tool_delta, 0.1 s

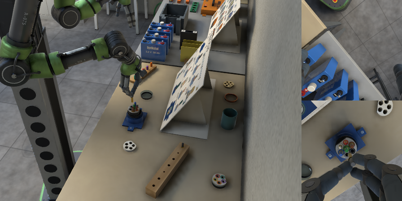R -80 801 1030, -3 99 -11, -69 -10 -72, 0, tips 0 -7 145, 12 9 147, -12 4 145. L -139 760 1595, 0 100 0, -56 0 83, 126, tips 0 75 145, 12 -74 147, -12 -74 147. Base. Camera 1802, 0 64 77, 100 0 0

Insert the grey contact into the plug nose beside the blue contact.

R485494501501500502500t500505498i500491496m500500499 L500500500 B500500500
